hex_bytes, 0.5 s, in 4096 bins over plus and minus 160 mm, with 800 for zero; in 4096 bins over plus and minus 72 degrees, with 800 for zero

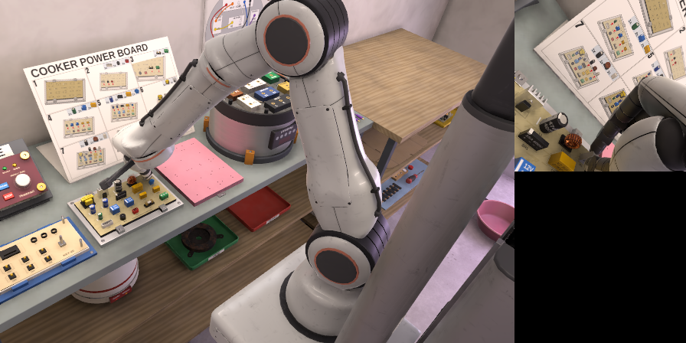R -193 741 844, 20 92 34, -65 -14 75, 0, tips 21 54 176, 23 80 178, 9 64 89, -15 61 80, -31 60 72. Base. Camera 780, 9 64 77, 99 -15 0

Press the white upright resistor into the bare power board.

7C681075B800800800FFF7D979C81C7F2879824800800800800800800800800800800800800
